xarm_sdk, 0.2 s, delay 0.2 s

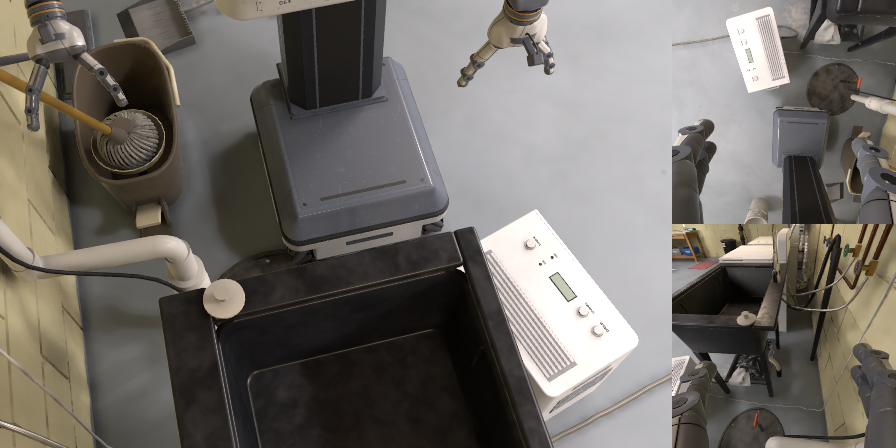R 395 -552 1124, 88 8 -47, 11 -99 3, 126, tips 0 -75 146, 12 73 147, -12 73 147. L 490 168 1117, 0 0 -100, 0 -100 0, 126, tips 0 75 145, 12 -74 147, -12 -74 147. Camera 1271 -297 2259, -44 9 -89, 23 97 -2
right.set_servo_cartesian([394.9, -551.8, 1124.4, 176.1, -62.1, 9.5])
right.set_gripper_position(850)
right.move_thumb(0.0, -74.6, 145.6)
right.move_index(11.5, 73.4, 146.8)
right.move_middle(-11.5, 73.4, 146.8)
left.set_servo_cartesian([489.9, 168.2, 1116.6, -180.0, -0.1, -0.1])
left.set_gripper_position(850)
left.move_thumb(0.0, 75.1, 145.4)
left.move_index(11.5, -74.1, 146.5)
left.move_middle(-11.5, -74.1, 146.5)

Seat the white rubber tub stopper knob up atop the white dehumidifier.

right.set_servo_cartesian([462.5, -541.2, 1118.5, 174.4, -59.9, 11.9])
right.set_gripper_position(663)
right.move_thumb(0.0, -58.6, 145.0)
right.move_index(11.5, 55.0, 146.2)
right.move_middle(-11.5, 55.0, 146.2)
left.set_servo_cartesian([492.7, 167.7, 1118.0, -180.0, -0.1, 0.0])
